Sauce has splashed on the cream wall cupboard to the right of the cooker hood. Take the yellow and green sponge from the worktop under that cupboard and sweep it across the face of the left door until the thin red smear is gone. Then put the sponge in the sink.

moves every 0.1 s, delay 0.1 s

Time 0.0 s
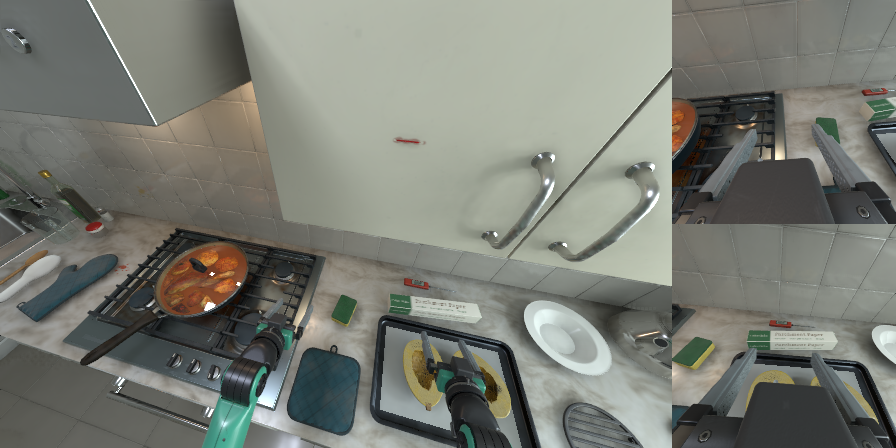C545 R567654301520554582597500476080e541633193 L471655325520554582597500476080e444634217 E513544

hold
B500501497
B499504490
B497508481
B496512470
B495515460
B494519451
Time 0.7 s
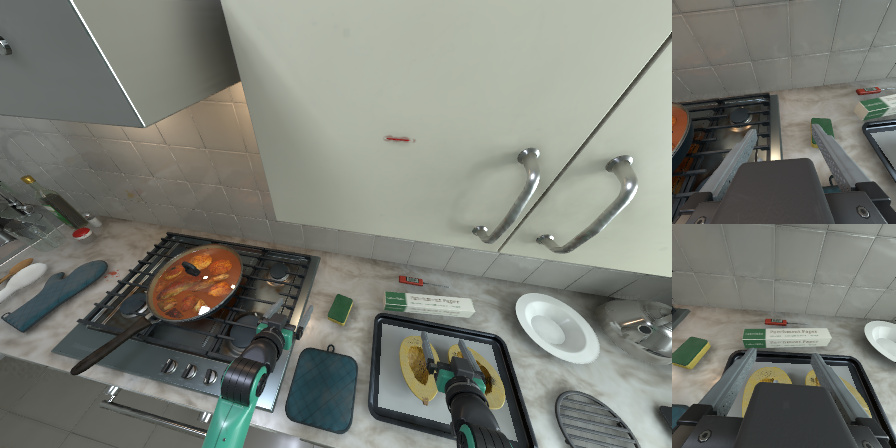C545 R568655300521554582597500475080e540633192 L472655325521554581597500475080e444633217 E513544

B493522443
B493526435
B492528428
B492530423
B491532420
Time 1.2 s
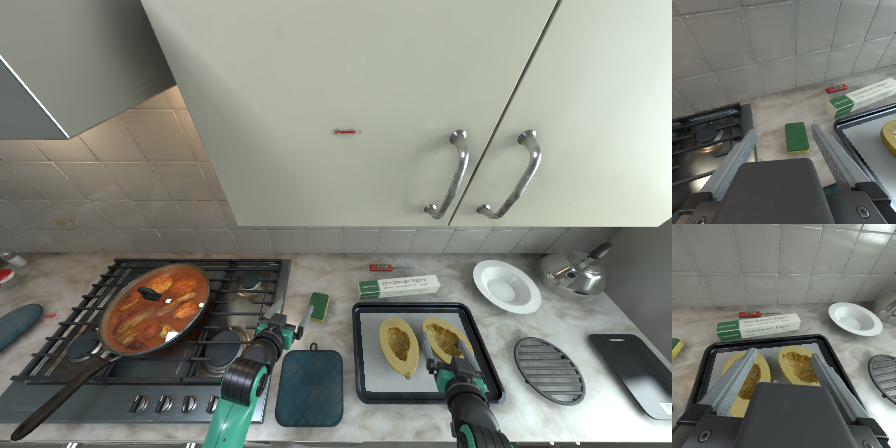C544 R571653301522554581597500474080e542632193 L475653327522554581597500474080e445632220 E513544

B491533417
B491534415
B491534414
B491533415
B491532417
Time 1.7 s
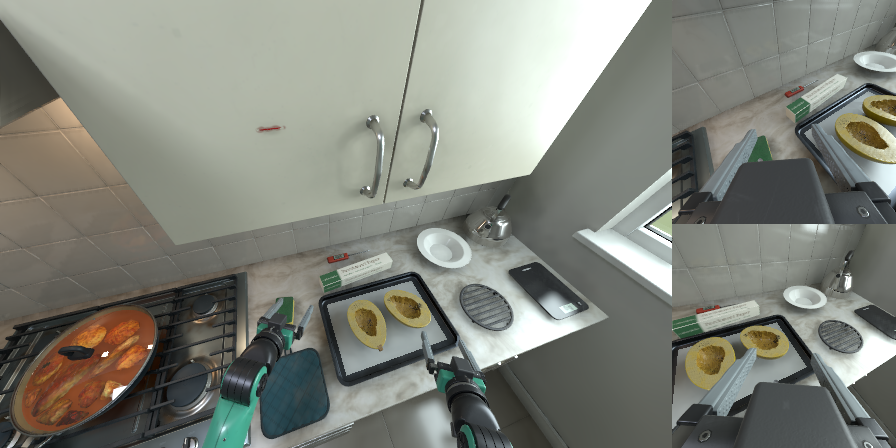C545 R570656298521554582597500475080e541635190 L473657324521554581597500475080e445635216 E513544

B492531420
B492530425
B492527431
B493524438
B494521446
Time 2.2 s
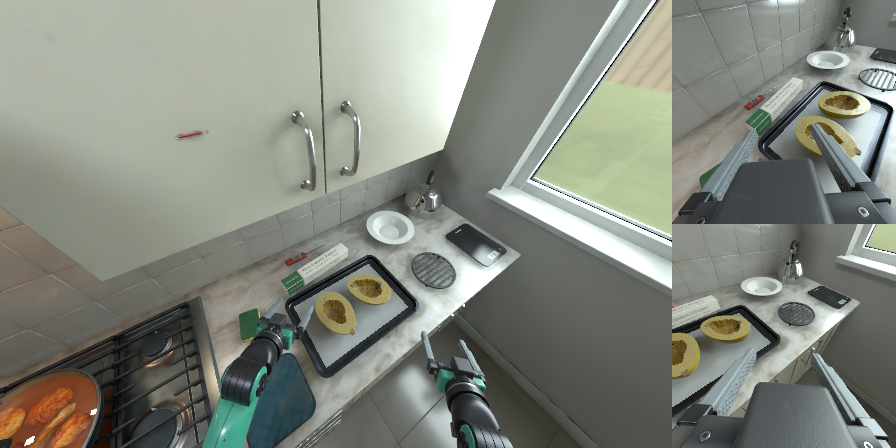C545 R570656296521554582597500475080e542635188 L474656321521554582597500475080e446635213 E513544

B495518454
B495514464
B496510473
B498506484
B500503493
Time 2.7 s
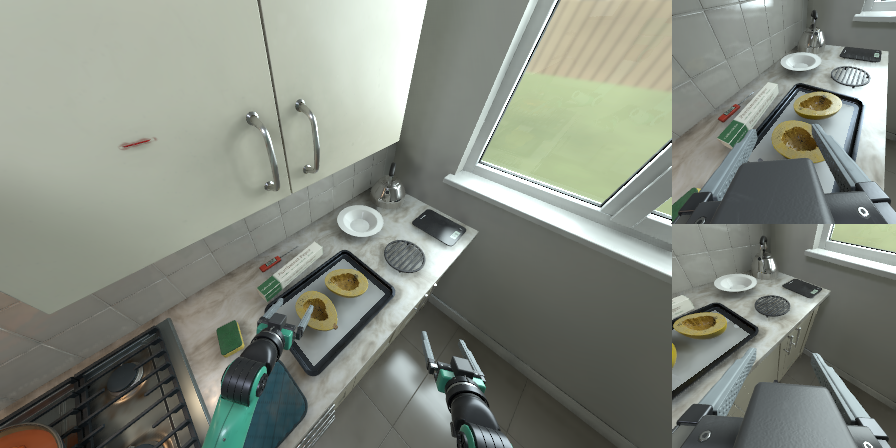C544 R567652306520554582597500476080e540631197 L471652330520554582597500476080e444631222 E513544

hold
hold
hold
E503500
E521498
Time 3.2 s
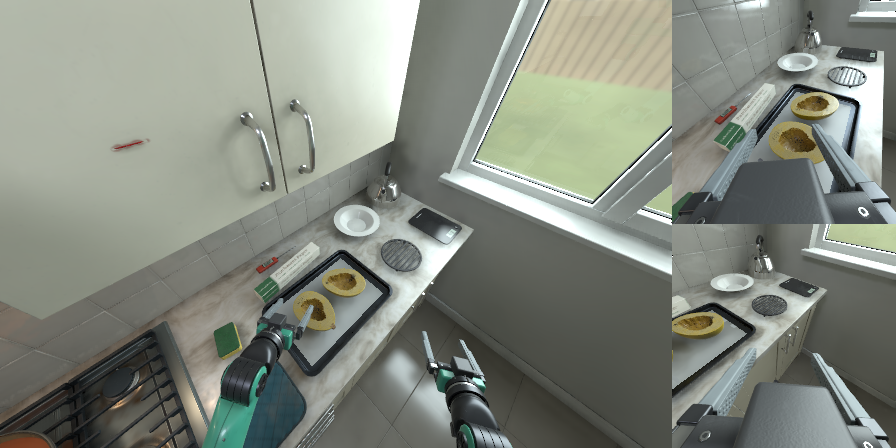C544 R567652306520554582597500476080e541631198 L471652330520554582597500476080e444631222 E513544

E551496
E586494
E613492
E624491
E616491
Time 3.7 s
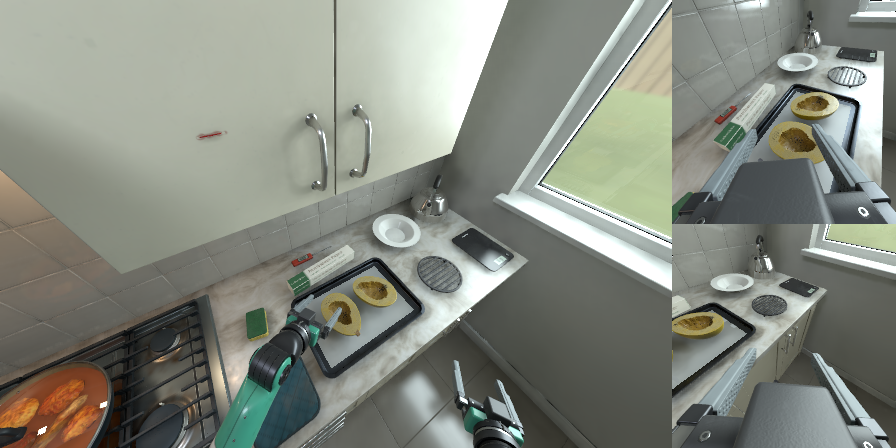C543 R583655286536554576590500457080e535634185 L493655329537554576590500457080e445634228 E529543

E591493
hold
hold
hold
hold
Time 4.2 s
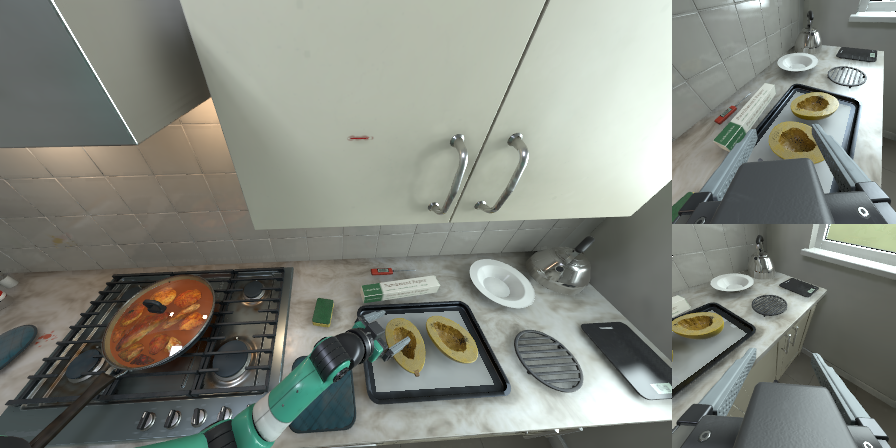C541 R598654239568554549558500419080e508633174 L540654320569554549558500419080e450633256 E555541

hold
hold
hold
L493504508499496500500
L485509517498491501500
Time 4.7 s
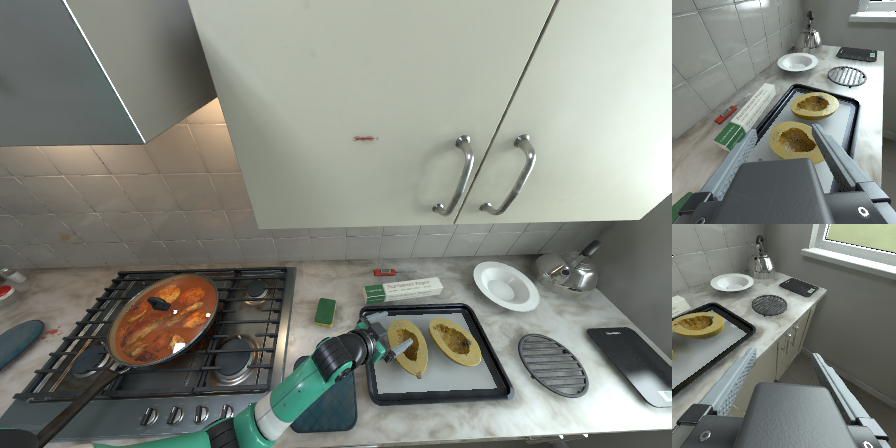C541 R598654238569554548557500418080e507633174 L542654320569554548557500418080e450633256 E555541

L473516529497485501500
L463522537497480502500
L455526542497477502500
L451529543497476502500
L447530543497475502500
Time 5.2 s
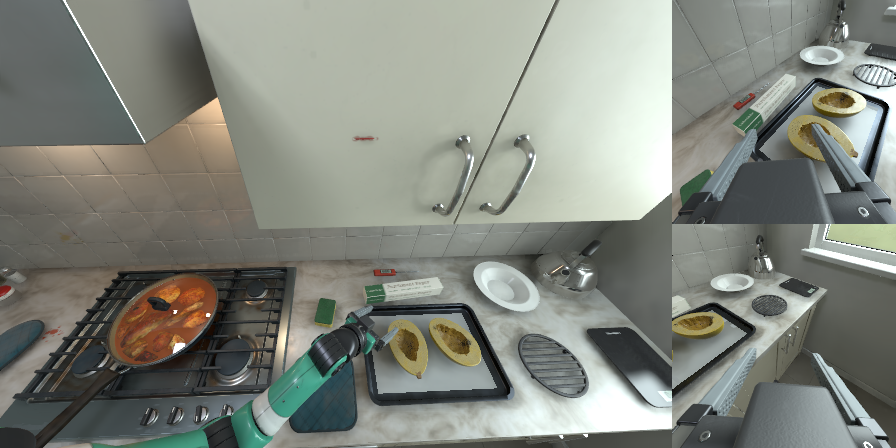C541 R598654238569554548557500418080e507633174 L534659328561556556568498427080e448633257 E555541

L445531540497475502500
L442533538497475502500
L441534535498475502500
L439536532498475502500
L440536528498476503500
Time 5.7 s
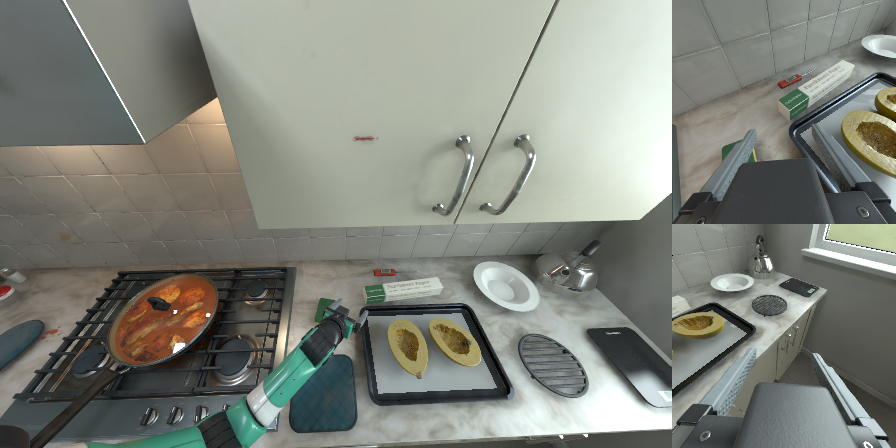C541 R598654238569554548557500418080e507633174 L512672345537561571590498456080e446634259 E555541

L446532522498480503500
L455527516499484503500
L470518509
L484510504500494501500
L493504502
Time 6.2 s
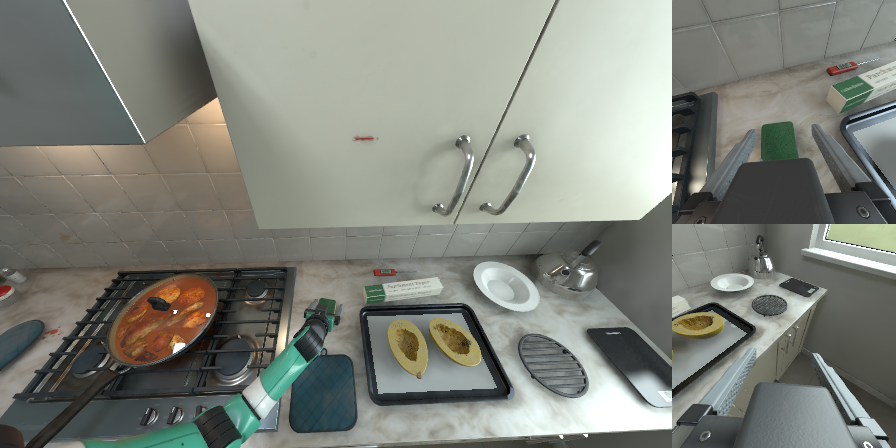C541 R598654238569554548557500418080e507633174 L493683354517563576598500478080e445634260 E555541

hold
hold
hold
L500507503
L500515506
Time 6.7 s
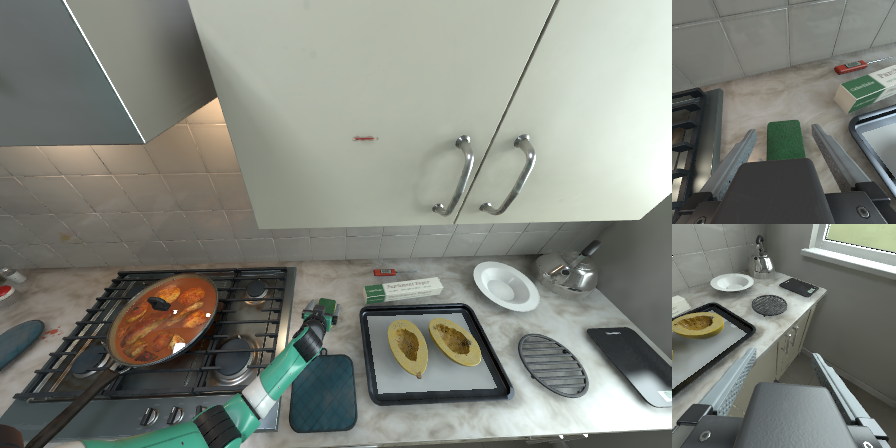C541 R598654238569554548557500418080e507633174 L491685354514563577598500482080e445634261 E555541

L500524508
L500529509500499500500
L501529506
L501525504
L501519502
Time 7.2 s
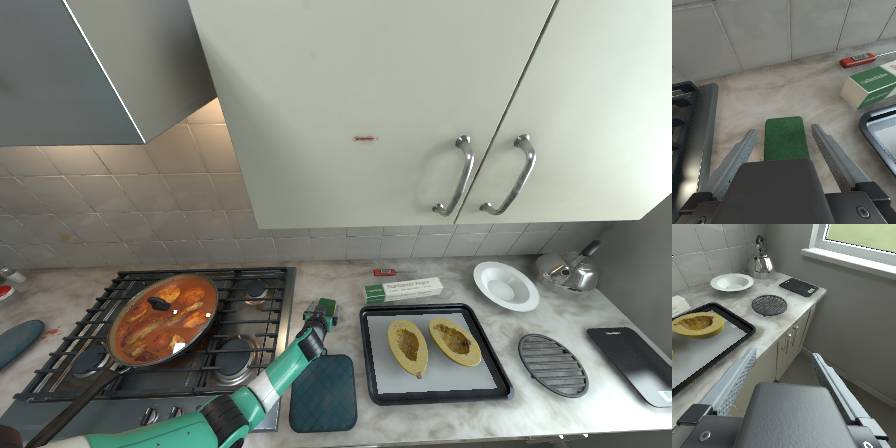C541 R598654238569554548557500418080e507633174 L490693357513563577598500483080e447632265 E555541

L500513501
hold
L500504500
hold
L500501500500500500460
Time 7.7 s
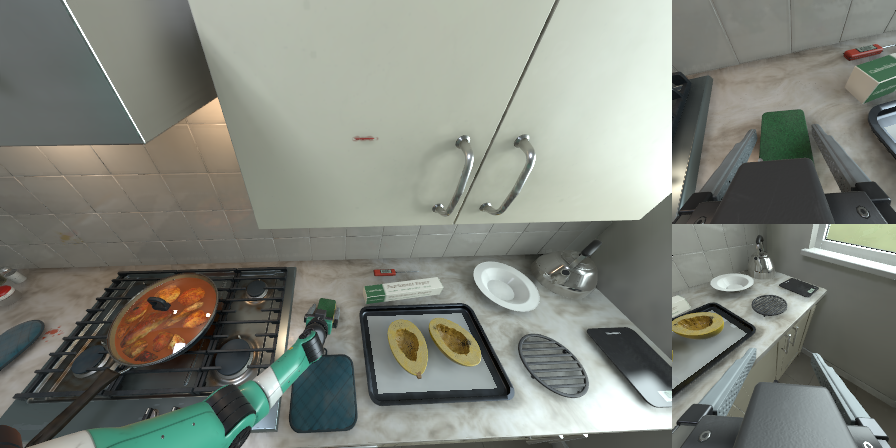C541 R598654238569554548557500418080e507633174 L491698358513563577598500483080e450630268 E555541

L500500500500500500460
L500501500500500500460
L500501500500500500460
L500501500500500500468
hold
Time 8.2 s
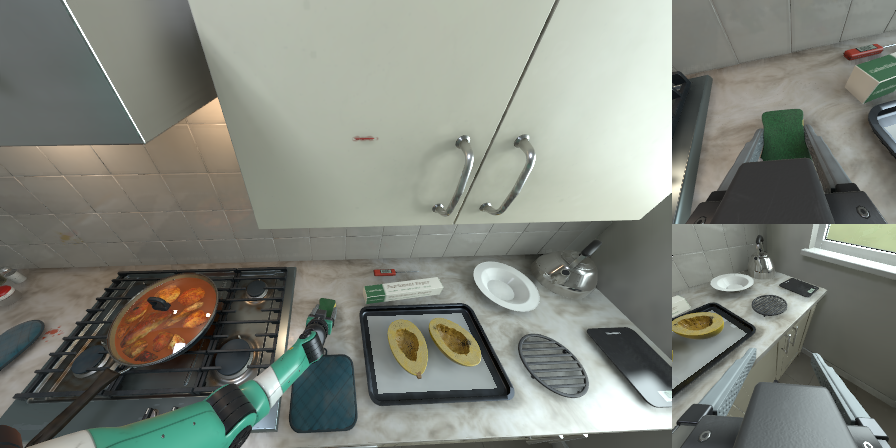C541 R598654238569554548557500418080e507633174 L491698358513563577598500483050e450630268 E555541

hold
hold
L499501499499500500492
hold
L499502499
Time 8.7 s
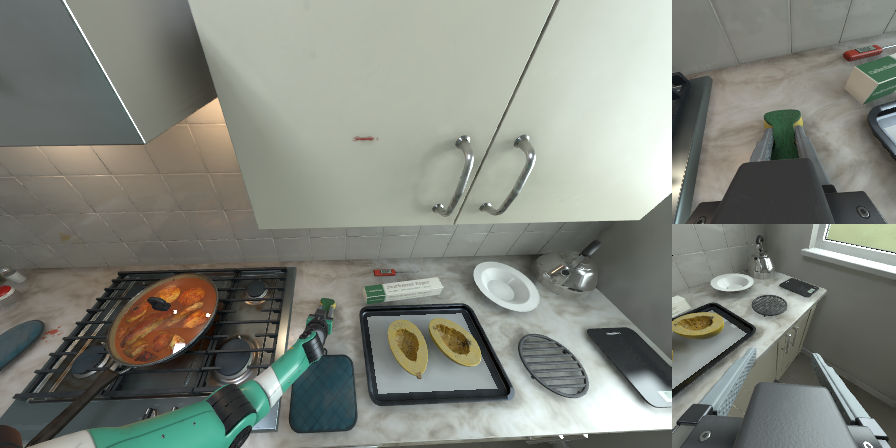C541 R598654238569554548557500418080e507633174 L491698358514562577598500483031e450630268 E555541

hold
hold
hold
L500500500500500500500
hold
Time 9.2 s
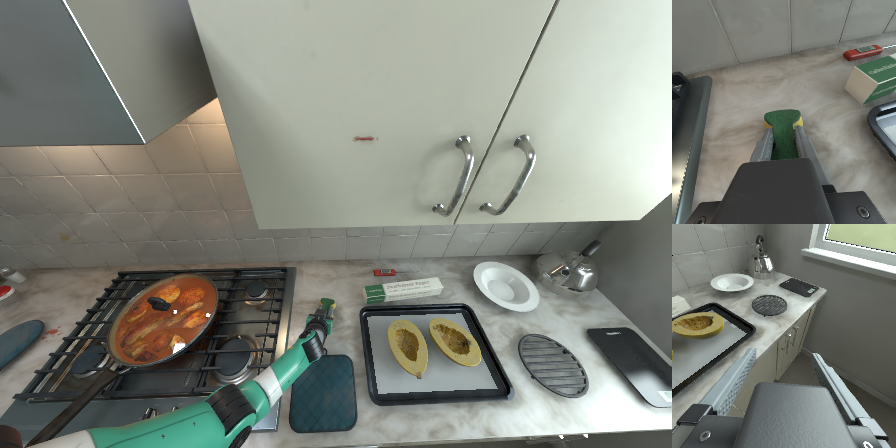C541 R598654238569554548557500418080e507633174 L491698358514563577598500483030e450630268 E555541

hold
hold
hold
L508490500502502498500
L517478501504505496500
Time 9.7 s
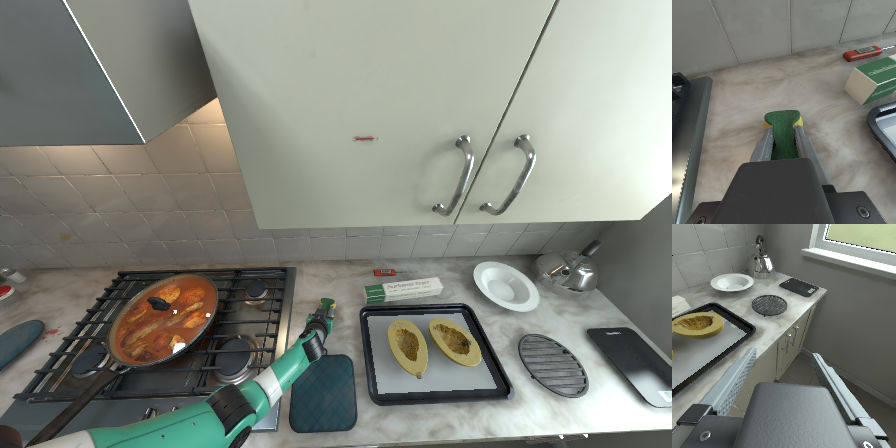C541 R598654238569554548557500418080e507633174 L491698358514563577598500483030e450630268 E555541

L532465498508511494500
L544456495510516492500
L551453489512520492500
L554454484513522492500
L553456480514523492500
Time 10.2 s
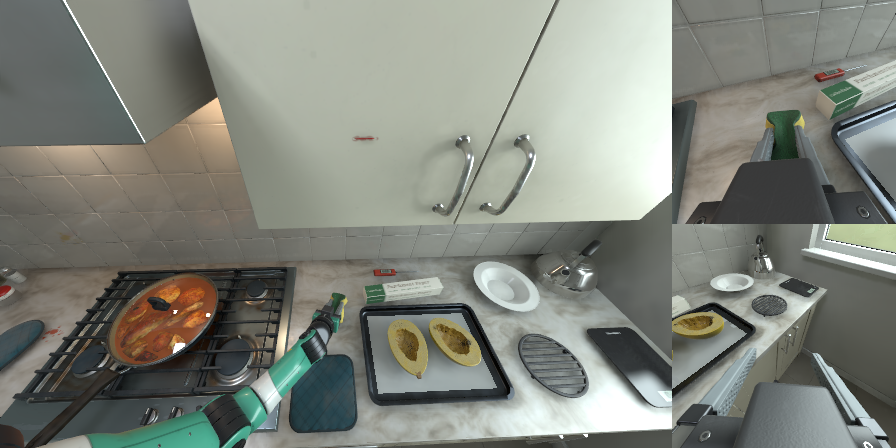C541 R598654238569554548557500418080e507633174 L502686357529554579595495469030e448632264 E555541

L552457477515523492500
L549457476516522492500
L547456474517521492500
L544455473518519491500
L542454471519518491500
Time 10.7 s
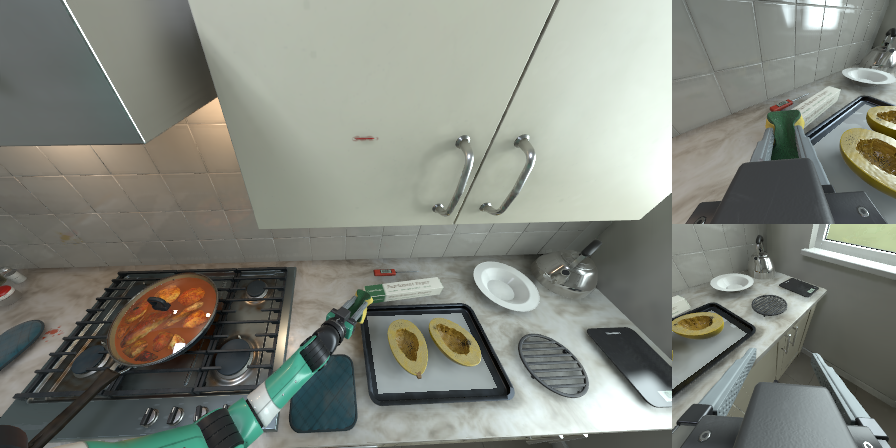C541 R598654238569554548557500418080e507633174 L522669348556535575581495442030e446634259 E555541

L538452470520516490500
L534451469521515490500
L530449470522513489500
L525448470523511488500
L520446471523508487500
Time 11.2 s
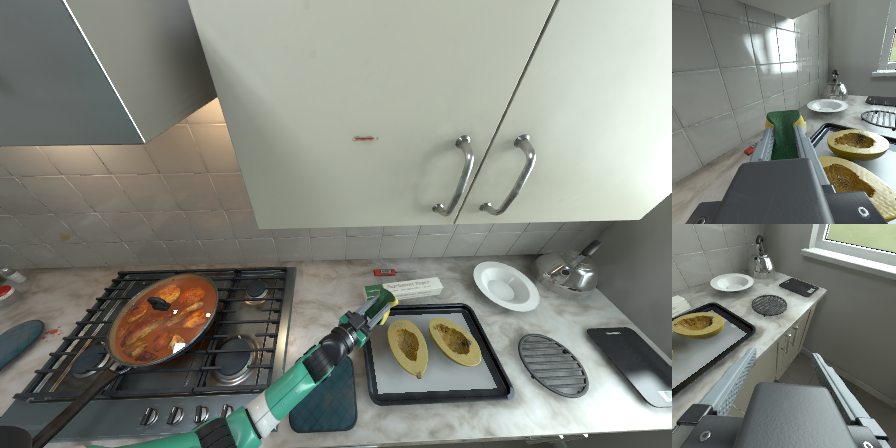C541 R598654238569554548557500418080e507633174 L536651337574508567567503426030e445634256 E555541

L514445472524505486500
L508445474524501486500
L502446477524499486500
L496446479523496485500
L491448482522493485500
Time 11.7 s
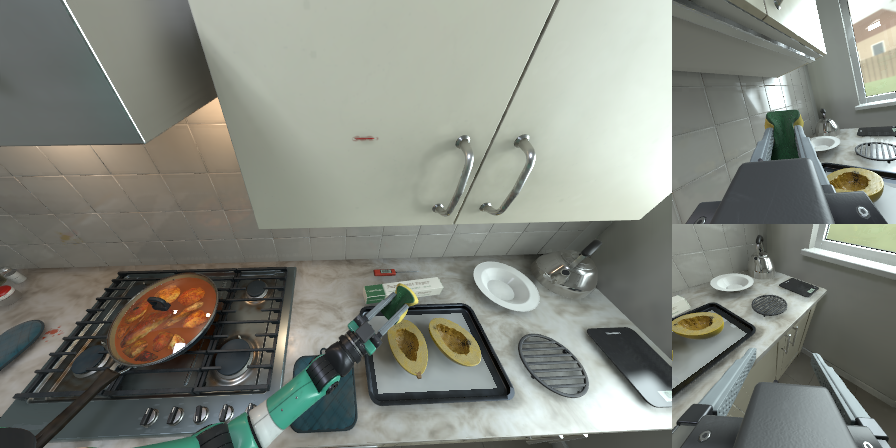C541 R598654238569554548557500418080e507633174 L542630327577476559563516424030e446635255 E555541

L486450485521490485500
L481452487519487485500
L477455491517484485500
L473458493516482486500
L471462496514480487500
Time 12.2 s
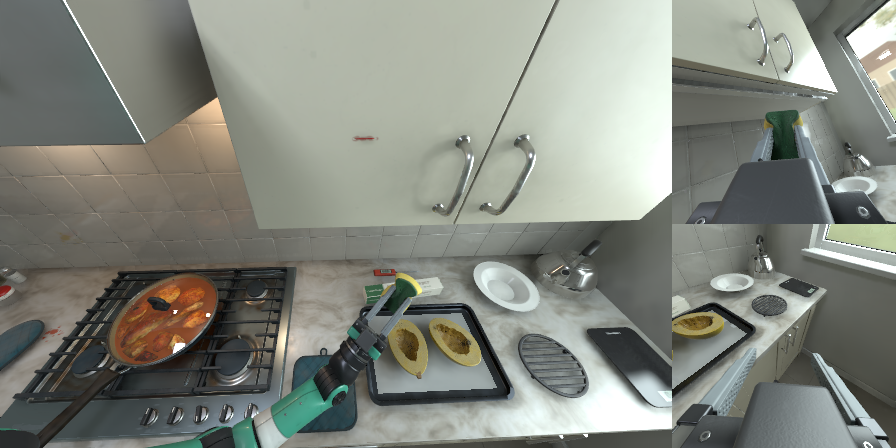C541 R598654238569554548557500418080e507633174 L538613321564449557574521436030e448634254 E555541

L469465497512479487500
L467468500510477488500
L466470501508476488500
L465472503506475489500
L466471504504475489500
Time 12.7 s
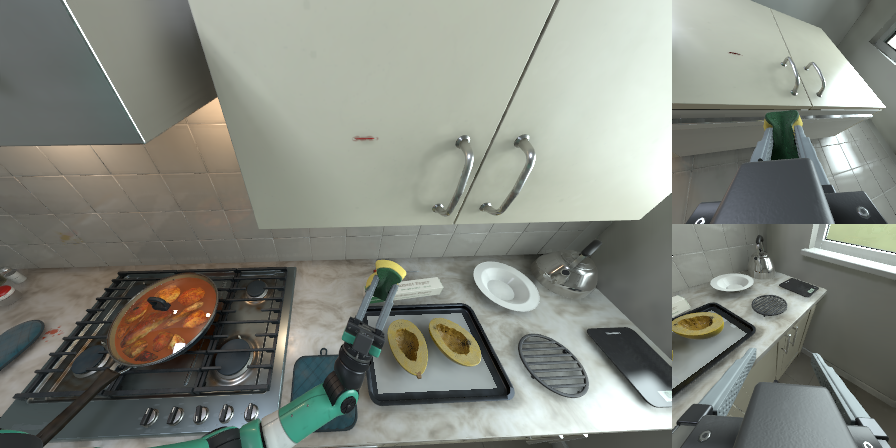C541 R598654238569554548557500418080e507633174 L525598320535429561592516465030e451633254 E555541

L466466507502474490500
L468460509501475490500
L474456510500480492500
L481459508501486493500
L489470506
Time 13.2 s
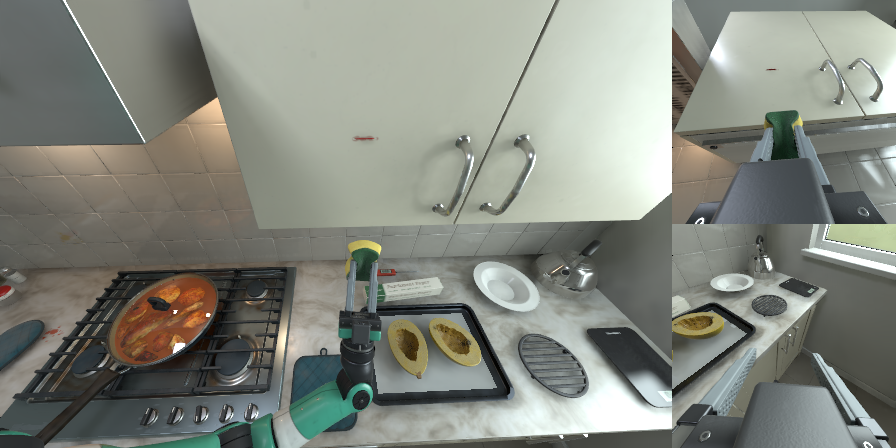C541 R598654238569554548557500418080e507633174 L513586322508424565600505494030e456631255 E555541

L494483503
hold
hold
L500499500
hold
